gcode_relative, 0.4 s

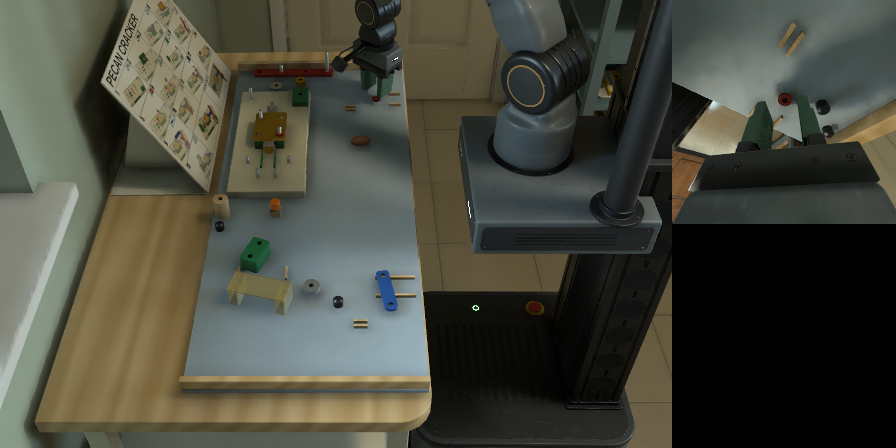R 341 -278 49, 0 0 -100, 75 -67 0, 33. Base. Camera 375 1151 1025, 3 -71 -70, -100 -2 -2

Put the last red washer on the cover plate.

G91 G1 X0.7 Y-1.0 Z-15.4 A-0.3 B-0.4 C0.0 S32.8
